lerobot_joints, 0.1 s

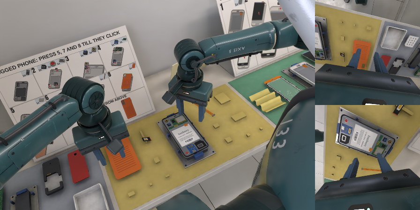R joints 78 20 -87 94 -101 89 -49, 447 -36 891, 0 0 -100, 85 53 0, 54. L joints 91 55 -97 115 88 -85 55, 410 223 932, 0 0 -100, 9 100 0, 39. Torso joints 392. Base. Camera 39 223 1422, 66 -26 -70, -47 -87 -13
{"right_j1.pos": 78.2, "right_j2.pos": 20.3, "right_j3.pos": -87.3, "right_j4.pos": 93.8, "right_j5.pos": -101.3, "right_j6.pos": 89.2, "right_j7.pos": -48.7, "right_grip.pos": 50, "left_j1.pos": 91.3, "left_j2.pos": 55.0, "left_j3.pos": -96.7, "left_j4.pos": 115.2, "left_j5.pos": 88.1, "left_j6.pos": -84.7, "left_j7.pos": 54.8, "left_grip.pos": 35, "t1.pos": 391.8, "forward.pos": 0.0, "left.pos": 0.0, "turn_left.pos": 0.0}

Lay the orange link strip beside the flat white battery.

{"right_j1.pos": 78.5, "right_j2.pos": 21.7, "right_j3.pos": -87.8, "right_j4.pos": 93.6, "right_j5.pos": -100.8, "right_j6.pos": 88.5, "right_j7.pos": -59.0, "right_grip.pos": 48, "left_j1.pos": 91.3, "left_j2.pos": 55.0, "left_j3.pos": -96.7, "left_j4.pos": 115.2, "left_j5.pos": 88.1, "left_j6.pos": -84.7, "left_j7.pos": 54.8, "left_grip.pos": 35, "t1.pos": 391.8, "forward.pos": -0.1, "left.pos": -0.1, "turn_left.pos": 0.0}
